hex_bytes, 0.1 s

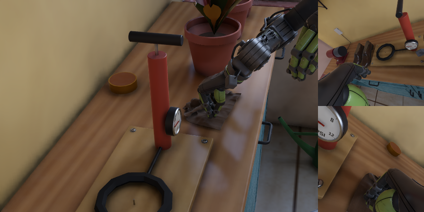R 107 669 937, 1 100 0, -87 1 49, 0, tips 13 42 123, 22 49 125, 4 50 125, -12 51 122, -28 53 109. L 278 380 678, 0 100 0, 94 0 35, 96, tips 15 12 123, 21 -106 124, 4 -106 125, -13 -107 122, -28 -104 102. Camera 700, -3 56 83, 100 6 0

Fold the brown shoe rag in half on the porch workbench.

7EA8557C08027FE7E4FFF80080080080F81D80A80080080080080C800800800800800800800800800800000800800800800800800800800800800800800800800800
